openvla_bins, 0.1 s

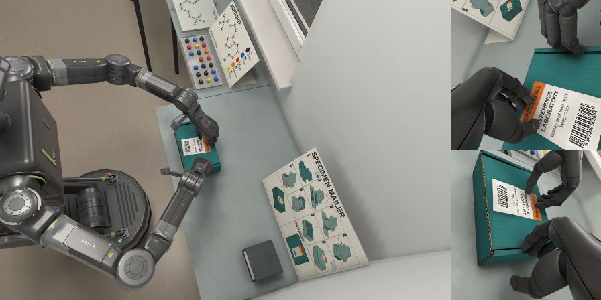R -110 95 1174, -9 41 91, 31 -86 41, 38, tips 15 20 125, 21 73 125, 4 72 124, -13 75 121, -28 77 109. L -89 -44 1236, -14 39 91, -87 -49 8, 22, tips 16 -29 125, 21 -67 126, 4 -65 125, -12 -65 121, -28 -67 109. Base. Camera 1200, 10 -42 -90

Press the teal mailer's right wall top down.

128 128 128 128 128 128 110 128 128 128 128 128 128 128 128 128 128 128 128 128 128 128 121 130 126 128 128 128 58 128 128 128 128 128 128 128 128 128 128 128 128 128 128 128 128 128 128
